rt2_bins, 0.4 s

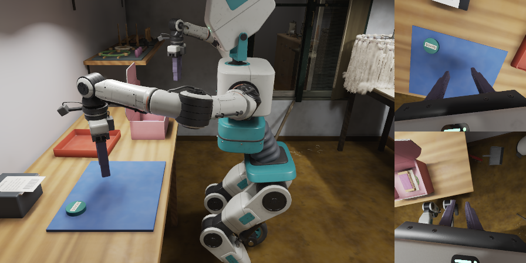R 363 -307 990, 0 0 -100, -25 -97 0, 30. L 480 433 882, 0 -1 -100, 48 -88 1, 67. Base. Camera 119 1189 1351, 8 -91 -40, -100 -9 0

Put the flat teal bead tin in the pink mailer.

0 128 128 128 128 128 128 195 150 195 114 128 128 146 115 128 128 128
